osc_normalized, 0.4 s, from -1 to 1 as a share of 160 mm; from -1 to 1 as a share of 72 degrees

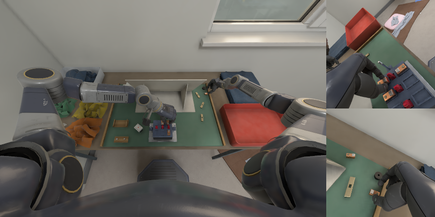R 642 -338 852, 0 26 -97, 100 2 0, 12, tips 15 28 124, 15 66 125, 6 43 74, -10 40 66, -22 39 59. L 359 -28 912, 0 0 -100, 9 100 0, 2, tips 15 -34 125, 16 -58 126, 7 -45 64, -10 -42 58, -22 -41 52. Base. Head 0 58. Camera 103 -1 1471, 53 0 -85, 0 -100 0

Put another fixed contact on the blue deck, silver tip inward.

[0.000, 0.000, 0.000, 0.000, 0.000, 0.000, 0.75, 0.000, 0.000, 0.000, 0.000, 0.000, 0.000, 0.000, 0.000, 0.000, 0.000, 0.000, 0.000, 0.000, 0.000, 0.000, 0.005, -0.007, -0.009, -0.002, 0.001, 0.020, 1.00, 0.000, 0.000, 0.000, 0.000, 0.000, 0.000, 0.000, 0.000, 0.000, 0.000, 0.000, 0.000, 0.000, 0.000, 0.000, 0.000, 0.000, 0.000, 0.000, 0.000]
